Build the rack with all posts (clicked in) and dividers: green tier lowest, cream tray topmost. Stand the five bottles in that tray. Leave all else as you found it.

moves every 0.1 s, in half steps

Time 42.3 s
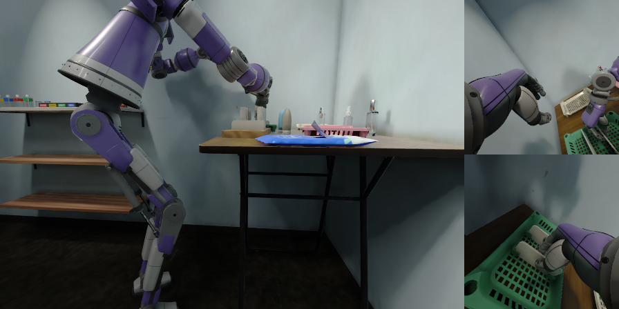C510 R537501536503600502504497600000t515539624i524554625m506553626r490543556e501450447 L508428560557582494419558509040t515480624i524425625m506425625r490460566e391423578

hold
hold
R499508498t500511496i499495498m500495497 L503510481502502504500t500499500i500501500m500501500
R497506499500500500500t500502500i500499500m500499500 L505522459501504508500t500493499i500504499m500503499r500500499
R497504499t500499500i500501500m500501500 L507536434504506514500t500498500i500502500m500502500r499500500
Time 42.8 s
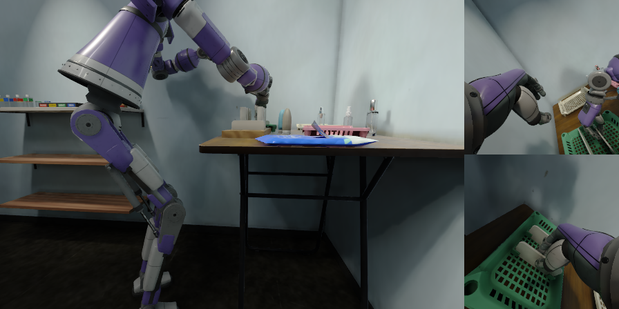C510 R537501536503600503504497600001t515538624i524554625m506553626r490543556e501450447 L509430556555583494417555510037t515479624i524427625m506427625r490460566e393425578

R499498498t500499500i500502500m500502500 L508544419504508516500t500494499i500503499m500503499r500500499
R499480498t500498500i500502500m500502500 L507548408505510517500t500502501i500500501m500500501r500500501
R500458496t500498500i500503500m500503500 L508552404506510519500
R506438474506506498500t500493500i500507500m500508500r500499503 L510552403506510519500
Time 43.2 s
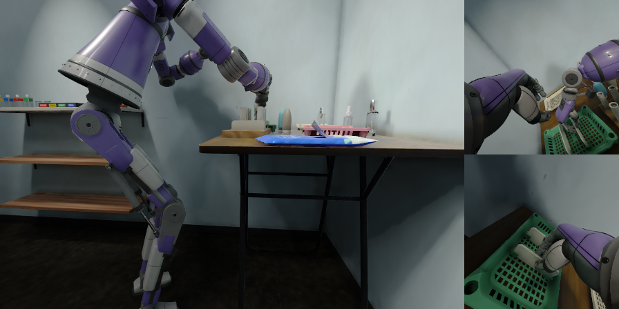C510 R536497536503600503504497600006t515535625i524557625m506556626r490543556e502450446 L510440538544590494412544517034t515477624i524428626m506428625r490460566e405435575

R514434444512510497500t500491500i500510500m500511500r500498506 L508552404506510519500
R518438417516516496500t500493500r500498508 L509552401506510519500
R521444405517518495500i499504500 L509552401504510520500
R523450398519518494500r500499504 L509554401504510520500
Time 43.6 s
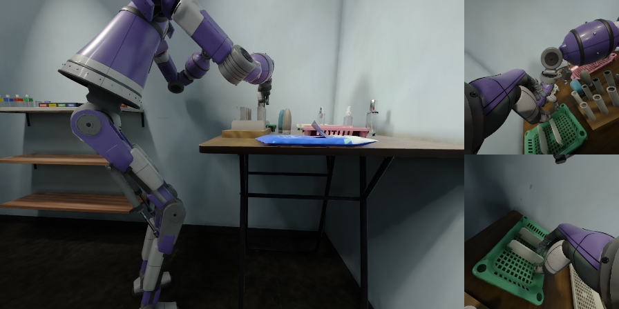C510 R540484522507599512514487598024t515527625i524566625m506566626r490540563e504455427 L512451518531595494408531525035t515478625i524428626m506428626r490460567e421445568

R523452398520518496500 L508554404506510519500
R521452398520520496500r500500502 L508552404506510519500
R521452400519520494500 L508552404506510519500
R523450399519518494500 L509554401506510519500
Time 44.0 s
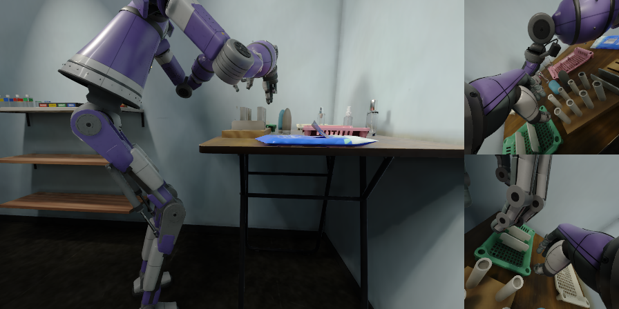C510 R545474501514596525527472592024t515527625i523566625m506567626r490540566e500458405 L513462498516599497407517532035t515478625i524428626m506428626r490460567e436453556

R522452402519518494500 L508552406506508519500
R521452398519520494500 L508552406503508518500
R521452398519520494500 L508550410503508518500
R521452400519518494500 L504546438503506512500
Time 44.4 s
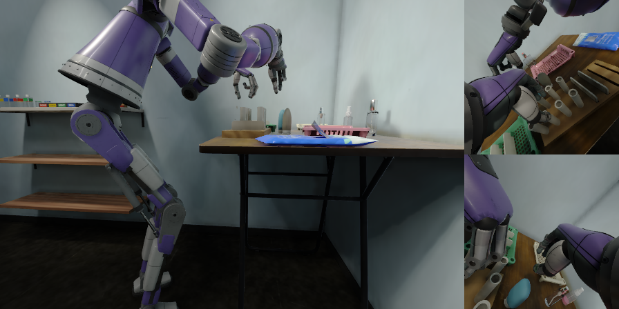C510 R550463481522591536537459583024t515527625i523566625m506567626r490540566e493456385 L514473479503600499408503538035t515478625i524428626m506428626r490460567e448457542

R522452402520518496500 L503540464502504506500
R519454405517518495500 L501528487501502502500
R519456410517518495500 L501516497
R517466426514514496500
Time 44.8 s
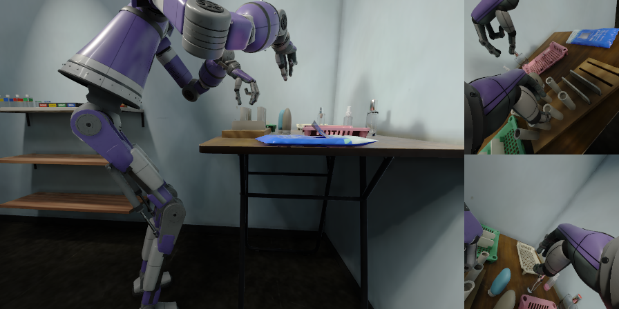C510 R554453461530584544545446571024t515527625i523566625m506567626r490540566e485450369 L514479474500600500408500540035t515478625i524428626m506428626r490460567e449459538

R513476447510510498500e471490471 L500504500
R506488474506506498500e485500489
Re494502496
hold
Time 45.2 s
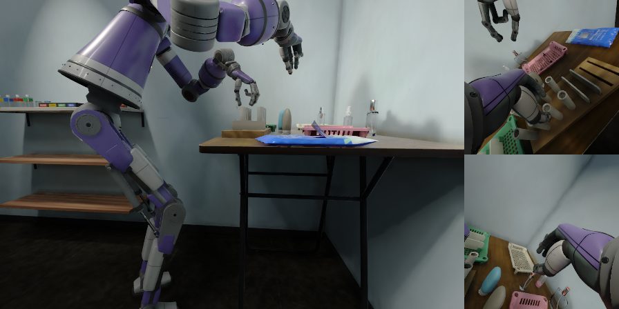C510 R556450454534582547548442566024t515527625i523566625m506567626r490540566e481449365 L514480474500600500408500540035t515478625i524428626m506428626r490460567e448460538

hold
R500500500 L499516503t500496500i500505500m500504500
L500532504t500494500i500507500m500506500
L498540505498500501500i500507500m500506500
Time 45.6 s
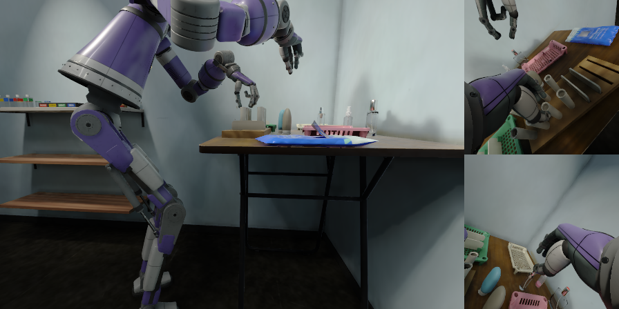C510 R556450454534582547548442566024t515527625i523566625m506567626r490540566e481449365 L514483475500600500408500540029t515475625i524432626m506431626r490460567e447460539

L499534503t500495500i500507500m500506500
L501522502t500495500i500507500m500506500
Lt500495500i500507500m500506500
Lt500500499i500503499m500506499
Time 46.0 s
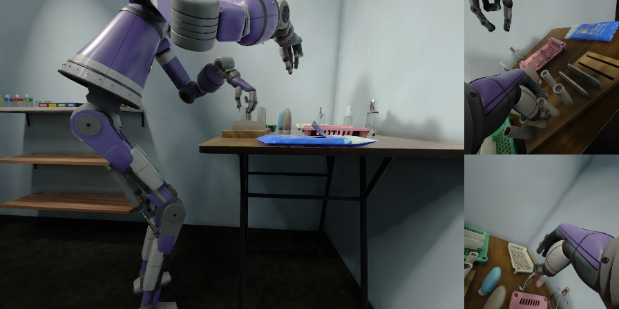C510 R556450454534582547548442566024t515527625i523566625m506567626r490540566e481449365 L514487475500600499408500540017t515471625i524439626m506438626r490460567e445462539

Lt500500499m500506499
Lt500492498i499506498m500502498r500500499
Lt501483496i499508498m500504498r500500497
Lt501481496i499508498
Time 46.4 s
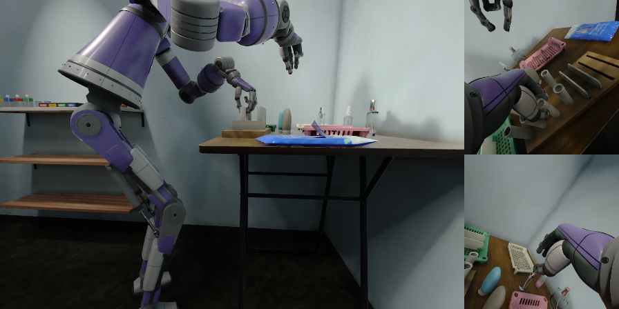C510 R556450454534582547548442566024t515527625i523566625m506567626r490540566e481449365 L514487475500600499408500540015t515471624i524441626m506440625r490460565e445462539

Li498509497m500506497r500500497
Lt502484496i498510497m500507497r500500497
Lr500500497
Lt503484495r500500497
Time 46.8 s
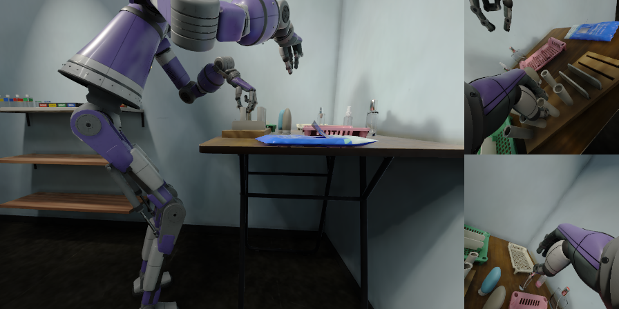C510 R556450454534582547548442566024t515527625i523566625m506567626r490540566e481449365 L514487475500600499408500540014t514470625i525441626m506440625r490460561e445462539

Lt503483495m499508497r500500497
Li497511496
L500492500t503482494r500499497
L500480500
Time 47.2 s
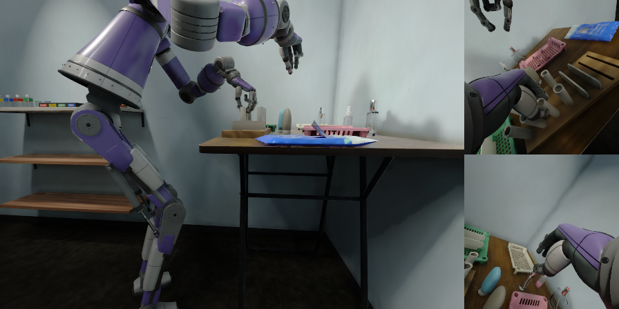C510 R556450454534582547548442566024t515527625i523566625m506567626r490540566e481449365 L514487475500600499408500540014t515470625i524440626m506440625r490459558e445461539

L500464500
L500454500t503481494i498512496m500508496r500499499e523480503
L500436500
L501420502r500498499
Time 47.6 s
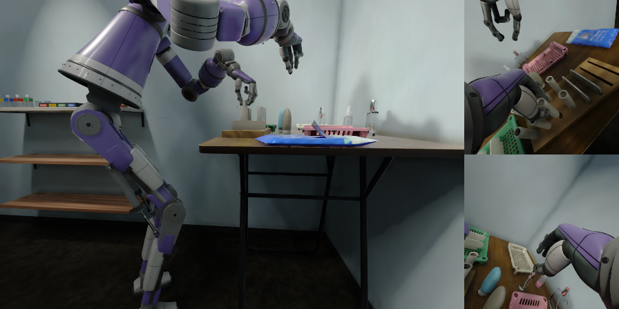C510 R556450454534582547548442566024t515527625i523566625m506567626r490540566e481449365 L514478475500600499408500540014t515470625i524440626m506440625r490458556e449458539

L506406515t503480493
L515402531501496502500
L525412550501492502500t503479493i498513495
L531424565500490500500
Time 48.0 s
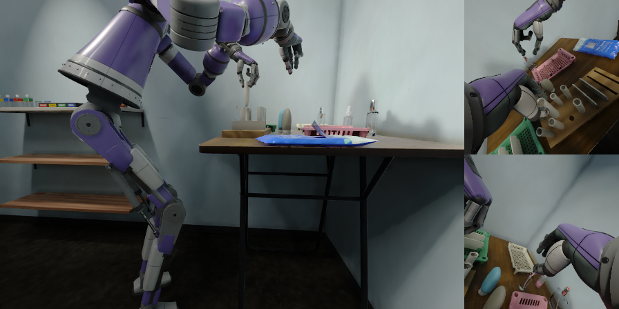C510 R556450454534582547548442566024t515527625i523566625m506567626r490540566e481449365 L517458481500600500407500537014t515469624i524440626m506440625r490456556e457450541

L535436579500488500500
L540444585500486500500
L542462591500486500500
L544478596502486499500
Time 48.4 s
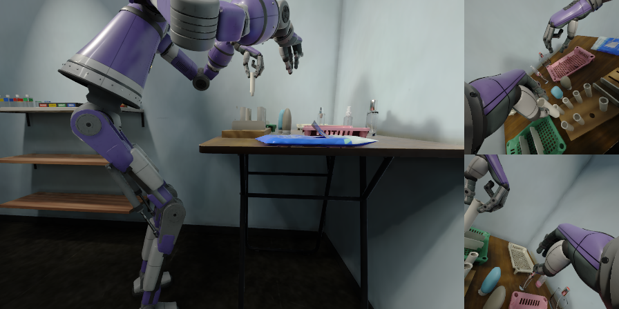C510 R556450454534582547548442566024t515527625i523566625m506567626r490540566e481449365 L525447498500600499404500529013t515469624i525441626m506440625r490456556e459443548

L544502596502486499500
L547518597500484500500
L545532592500484500500
L544538595502486499500
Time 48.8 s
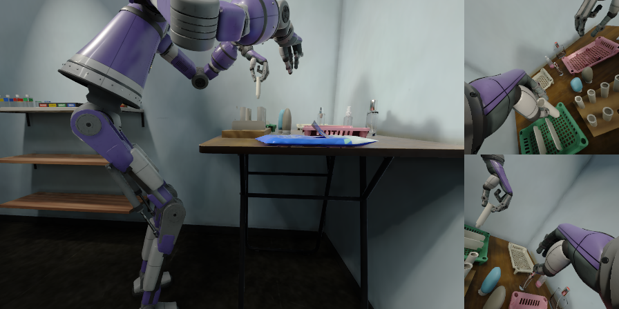C510 R556450454534582547548442566024t515527625i523566625m506567626r490540566e481449365 L534450518499600499402500518013t515469624i525441626m506440625r490456556e455440554

L542542591502486499500
L543542593500486500500
L543540593500486500500
L543540593501486497500
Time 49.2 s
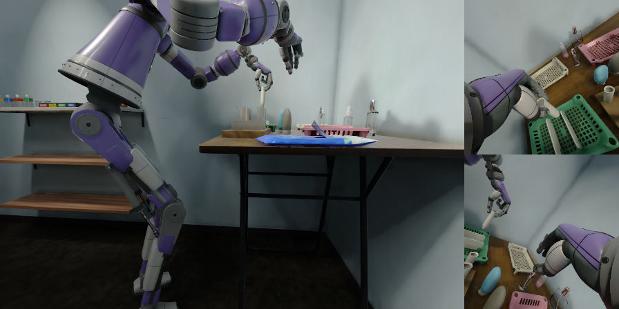C510 R556450454534582547548442566024t515527625i523566625m506567626r490540566e481449365 L543458537499600499400499509013t515469624i525441626m506440625r490456556e453440556

L542540591501486497500
L542540591502486499500
L544538590502486499500
L543540588501486497500
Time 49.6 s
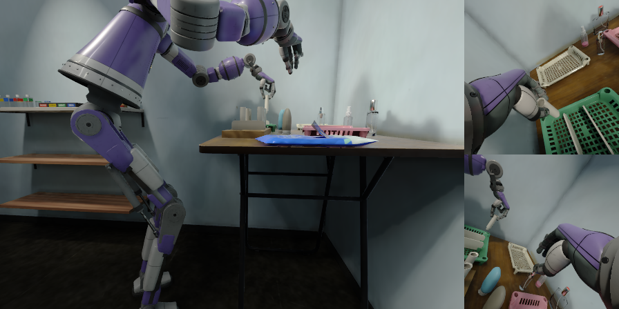C510 R556450454534582547548442566024t515527625i523566625m506567626r490540566e481449365 L551466557499600500400499499013t515469624i525441626m506440625r490456556e456437555

L542538586501486497500
L540536581502486499500
L530534557502490499500
L517534532
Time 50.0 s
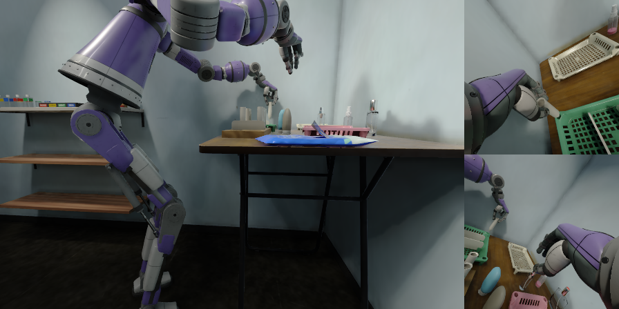C510 R556450454534582547548442566024t515527625i523566625m506567626r490540566e481449365 L559474573499600500401499490013t515469624i525441626m506440625r490456556e464430552

L506526510t504479493i496513495
R500500500 L503514503
L502506499
L502504499
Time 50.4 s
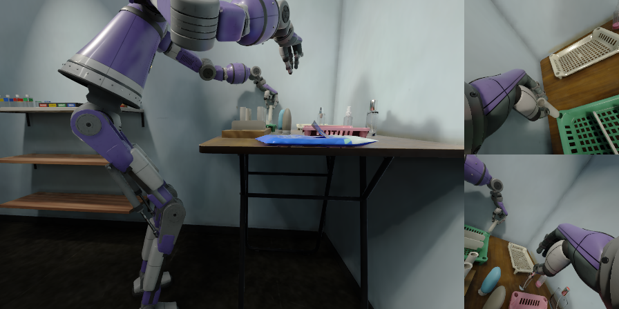C510 R556450454534582547548442566024t515527625i523566625m506567626r490540566e481449365 L560478575500600500401500489014t516469625i524440626m506440625r490456556e466430550

hold
hold
hold
L497500497496500500500
L496500495493500499500
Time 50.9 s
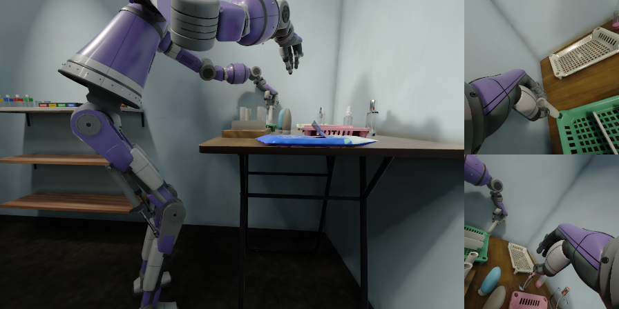C510 R556450454534582547548442566024t515527625i523566625m506567626r490540566e481449365 L560478574500600499401500489014t516469625i524440626m506440625r490456556e466430550

L497504497494500500500
L497506499
L499510498
L500514500
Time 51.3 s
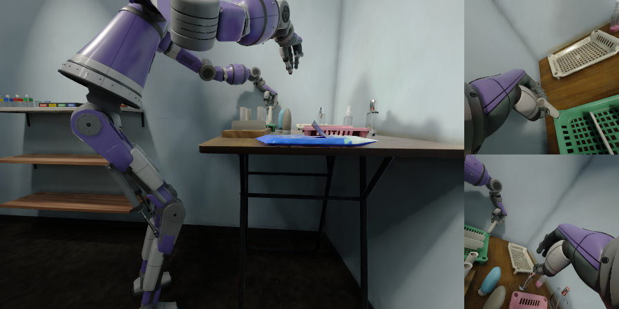C510 R556450454534582547548442566024t515527625i523566625m506567626r490540566e481449365 L559480574500600496401500489014t516469625i524440626m506440625r490456556e465430550

L500516500
L500514500
hold
hold
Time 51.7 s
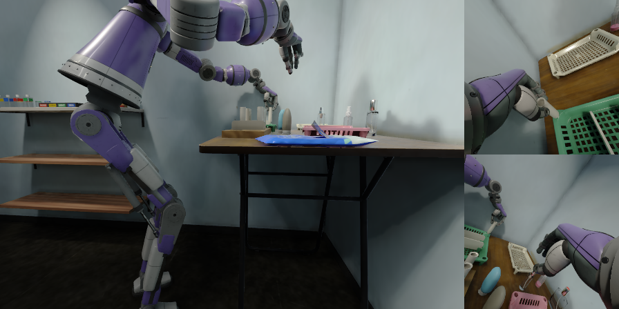C510 R556450454534582547548442566024t515527625i523566625m506567626r490540566e481449365 L559481574500600496401500489014t516469624i524440626m506441625r490456556e466430550

hold
L498520501
L497526499t503479493m500507497
L496534500
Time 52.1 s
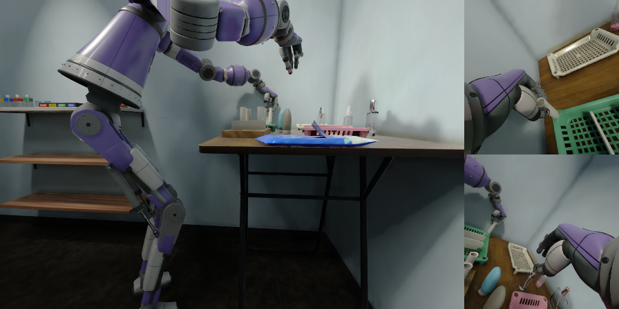C510 R556450454534582547548442566024t515527625i523566625m506567626r490540566e481449365 L560482573501600496401500489014t516469624i524441626m506441625r490456556e466430549

L494540500
L493538503t501479493i498513496m500509497
hold
L494526502
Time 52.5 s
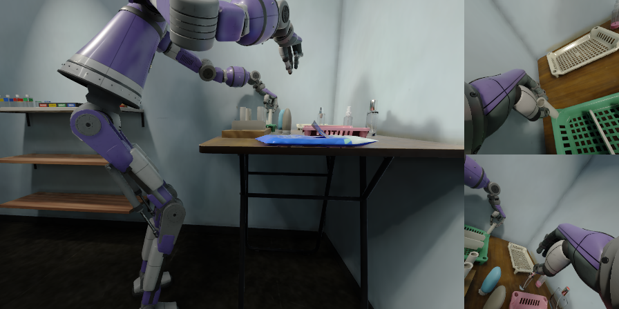C510 R556450454534582547548442566024t515527625i523566625m506567626r490540566e481449365 L559484574501600496401501489014t515469624i524441626m506441625r490456556e466431549

hold
hold
L496514500t501484495i498509497m499507497
L497506499t500494499i499503499m500502499
L497502499t500501500i500499500m500499500
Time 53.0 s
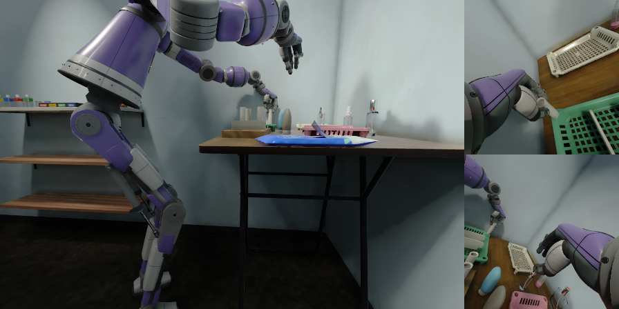C510 R556450454534582547548442566024t515527625i523566625m506567626r490540566e481449365 L559484574501600496401500489014t515470624i524440626m506440625r490456556e466431549

L498500501t500501500i500499500
L498492501t500502500i500499500m500498500
L500482500t500502500i500498500m500498500
L498470501t500505500i500493500m500494500r500501502
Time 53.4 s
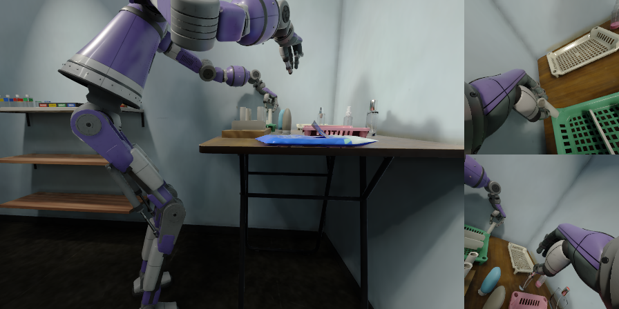C510 R556450454534582547548442566024t515527625i523566625m506567626r490540566e481449365 L559482574500600496401499489019t515473625i525438627m506438625r490456556e466431550

L494462500i499493499r500501505
L480472499t500501500i499496499r500501505
L469490498t500498500r500501505
L475506497r500501505e468520522
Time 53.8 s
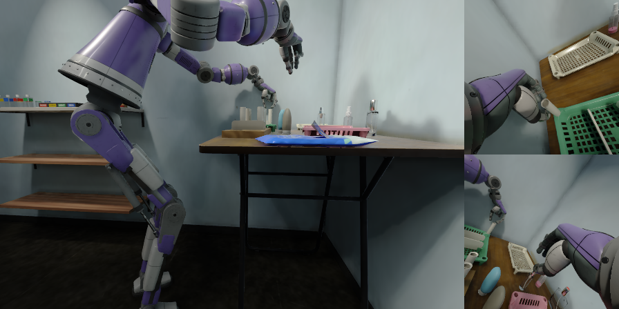C510 R556450454534582547548442566024t515527625i523566625m506567626r490540566e481449365 L556477573500600497401500489027t515475625i524432626m506433625r490458561e461433553

L488512498r500501504e485508511
L498520501r500501503
L498526501
L494538500r500501501
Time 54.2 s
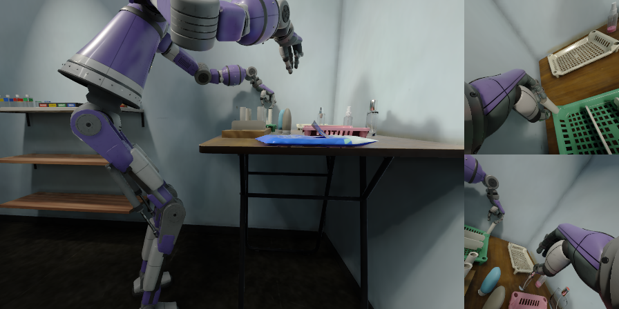C510 R556450454534582547548442566024t515527625i523566625m506567626r490540566e481449365 L555478573501600497401501489025t515474625i524433625m506435624r490459565e459435555

L492548501
L490548502m500496502
Lm500494503
Li500496502m501493504
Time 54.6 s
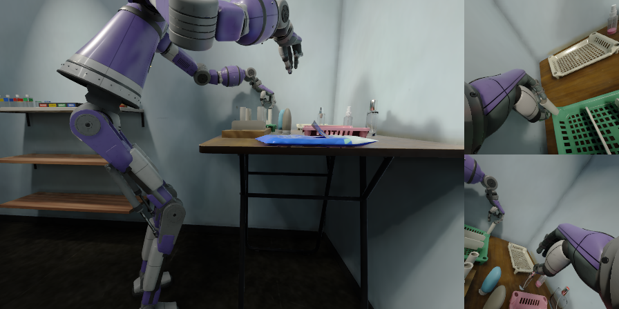C510 R555450454534582547548442566024t515527625i523566625m506567626r490540566e481449365 L555479573504600496401504489022t515474625i523436624m506437623r490460566e458436555

L490542502i500495502m501492504
L493526499i500495503m501492505
L496510500m501491505
L499498498i500495502m501491504
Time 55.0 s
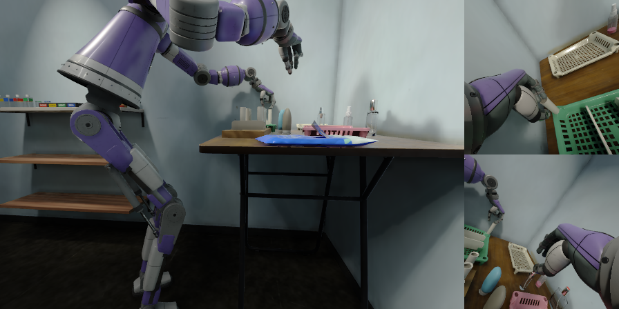C510 R556450454534582547548442566024t515527625i523566625m506567626r490540566e481449365 L554478574503600497401502489025t515474625i524433626m506434625r490460566e458435555

L501488497
L501480497i500500499
L502478499i500503499m500501500
L500486500i500503499m499505498
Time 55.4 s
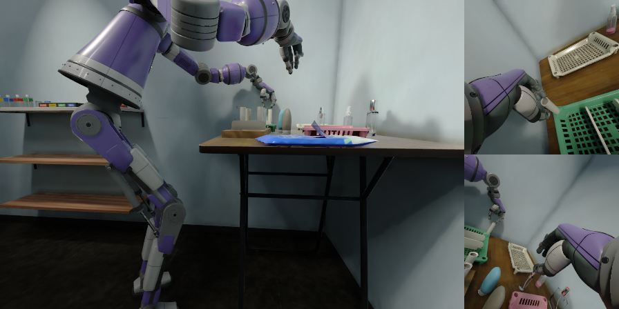C510 R556450454534582547548442566024t515527625i523566625m506567626r490540566e481449365 L554475573500600496401500489030t515474625i524431626m507427628r490460566e459434555

Lm499505498
Lm500504498
hold
L499500498t500502500i500498500m500499500
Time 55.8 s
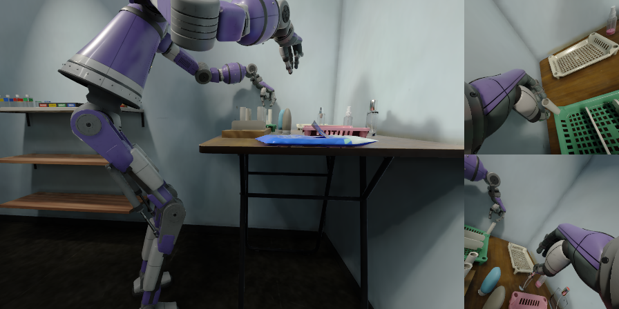C510 R556450454534582547548442566024t515527625i523566625m506567626r490540566e481449365 L554474573500600496401500489026t515474625i524432626m507433625r490460566e459433555

L496492484t500505500i500495500m500495500
L493488466500502500500
L486492439500504500500
L480500415500506500500
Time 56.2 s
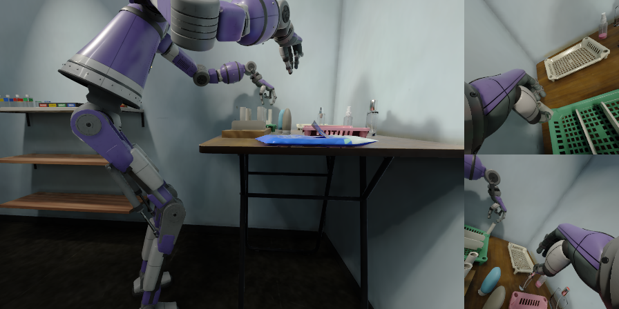C510 R556450454534582547548442566024t515527625i523566625m506567626r490540566e481449365 L552473564500600497400500491036t515479625i524428626m507428625r490460566e457436556

L478502401500506500500
L476504395500508500500
L475504393500508500500
L475504391500508500500
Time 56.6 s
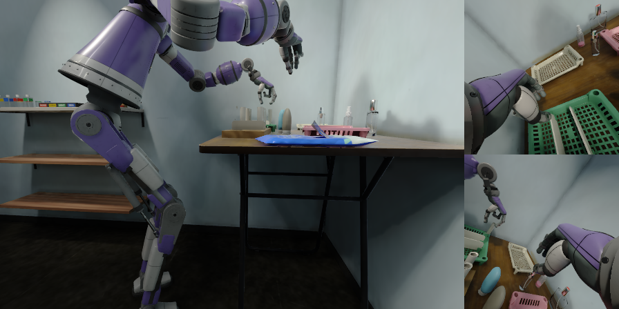C510 R556450454534582547548442566024t515527625i523566625m506567626r490540566e481449365 L548473543501600497400501496036t515479625i524428626m507428625r490460566e452444553

L477502393501508502500
L475504393501508502500
L477504397500508500500e503518477
L477504397500508500500
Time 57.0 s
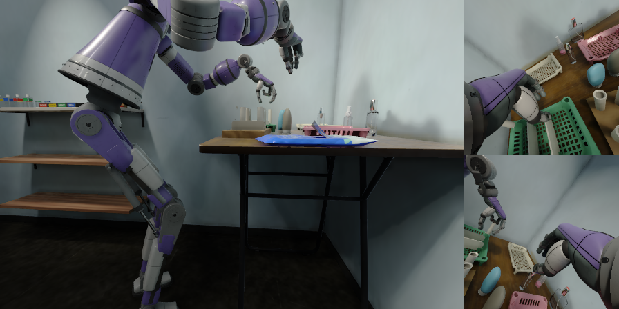C510 R556450454534582547548442566024t515527625i523566625m506567626r490540566e481449365 L543474521500600498400500502036t515479625i524428626m507428625r490460566e452449548

L476504395500508500500
L477504393500508500500
L475502393501508502500
L475502393501508502500
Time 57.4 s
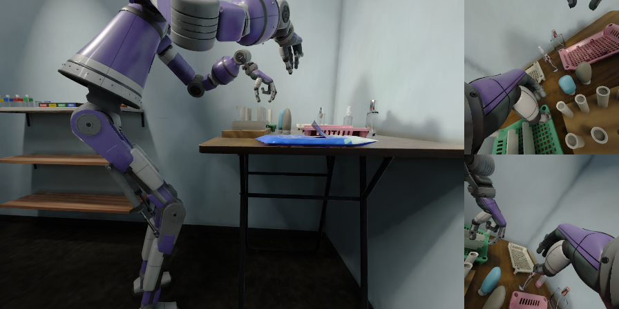C510 R556450454534582547548442566024t515527625i523566625m506567626r490540566e481449365 L538474499500600499400500507036t515479625i524428626m507428625r490460566e454453541

L476504395500508500500
L477504397500508500500
L478502399500508500500
L479504407502506499500
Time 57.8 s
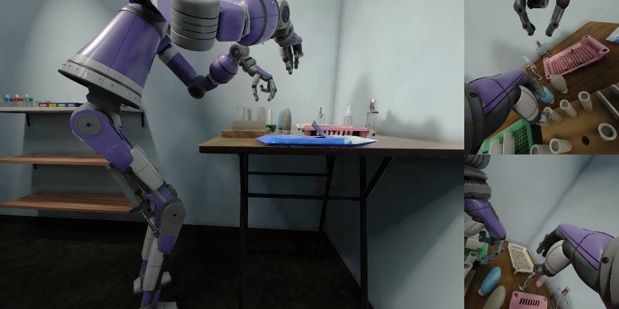C510 R556450454534582547548442566024t515527625i523566625m506567626r490540566e481449365 L533475478500600499401500513036t515479625i524428626m507428625r490460566e458456530

L485514433502504499500
L490522461500504500500
L496520486
L498514496
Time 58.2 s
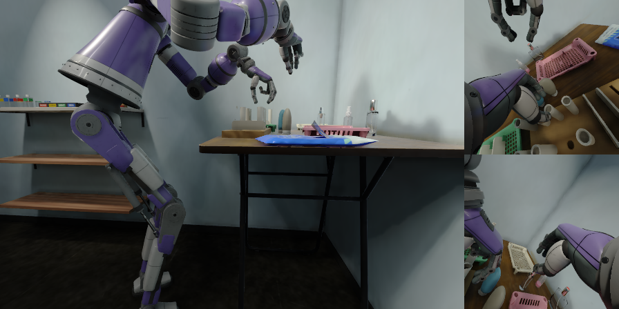C510 R556450454534582547548442566024t515527625i523566625m506567626r490540566e481449365 L531478470500600500401500515036t515479625i524428626m507428625r490460566e458458524

hold
L500504500
hold
L501502502
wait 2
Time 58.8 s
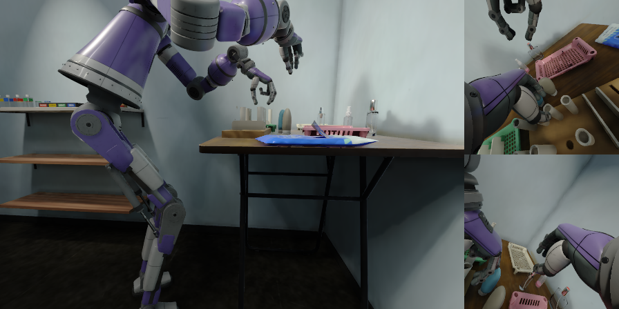C510 R556450454534582547548442566024t515527625i523566625m506567626r490540566e481449365 L531479470500600500401500515036t515479625i524428626m507428625r490460566e458458524

L498518501t500495500i500504500m500503500
L499536503t500492500i500506500m500505500e490506506
L499544503i500506500m500505500
L500536500t500494500i500506500m500505500
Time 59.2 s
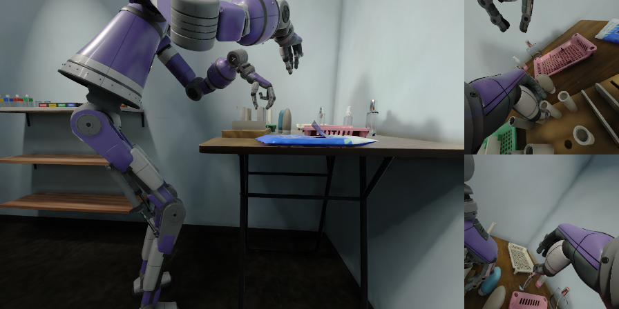C510 R556450454534582547548442566024t515527625i523566625m506567626r490540566e481449365 L531485471500600500401500515025t515472625i524433626m507432625r490460566e456459525

L499522498t500495500i500506500m500505500
Lt500495500i500506500m500505500
Lt500499500i500506500m500505500
Lt500495498i500503499m500502499
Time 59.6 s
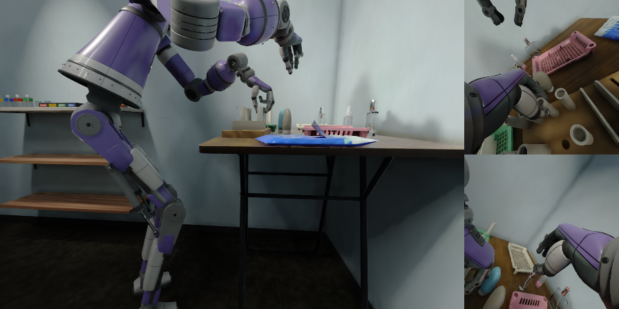C510 R556450454534582547548442566024t515527625i523566625m506567626r490540566e481449365 L531487470500600500401500515017t515470625i524438626m507437626r490460566e455460525

Lt501487496i499505498m499504498r500500498
Lt502479493i499507497m499506497r500500497
Lt502479493i498510497m499508497r500500497
Lm500509496r500500497
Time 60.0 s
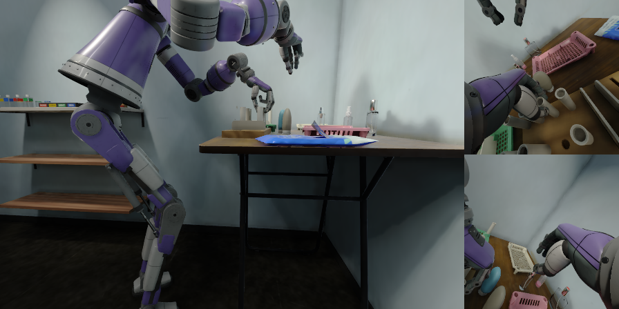C510 R556450454534582547548442566024t515527625i523566625m506567626r490540566e481449365 L531488471500600500401500515014t515467624i524438626m506437625r490460563e455460525

Li498511496r500500497
Lr500500497
Lr500500497
hold
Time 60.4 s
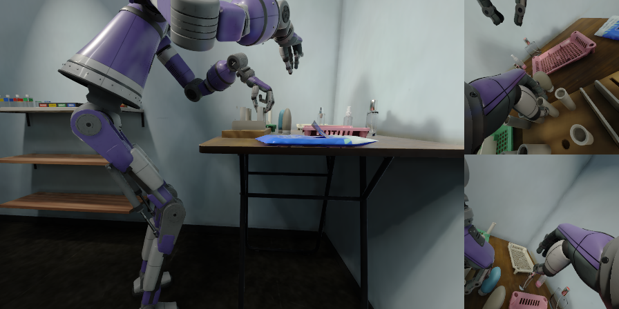C510 R556450454534582547548442566024t515527625i523566625m506567626r490540566e481449365 L531488471500600500401500515014t515467624i524439625m506437625r490460560e455460525

L500498500i498510497r500499497
L500490500
L500478500
L500466500r500499499
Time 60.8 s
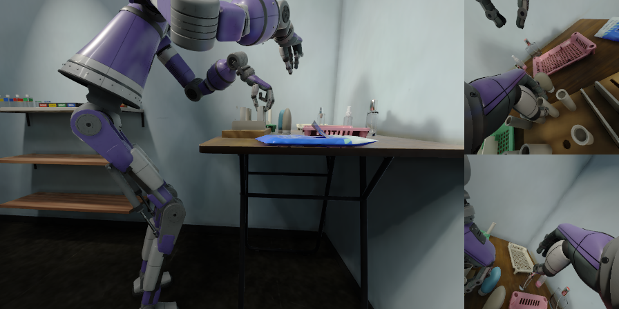C510 R556450454534582547548442566024t515527625i523566625m506567626r490540566e481449365 L531485471500600500401500515014t515467624i524439626m506437625r490459557e456460525

L496456502
L476446510501500502500
L454438519r500499499
L435432527e499484544
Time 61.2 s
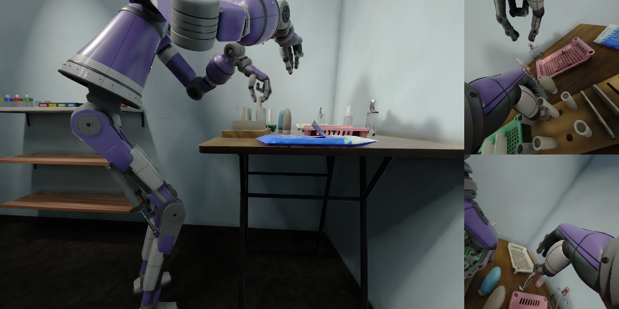C510 R556450454534582547548442566024t515527625i523566625m506567626r490540566e481449365 L527475472500600500401500515014t515467624i524439626m506437625r490458556e457458527

L427428532e505464569
L424436542e500458578
L428448556e482472572
L444490573e451494570
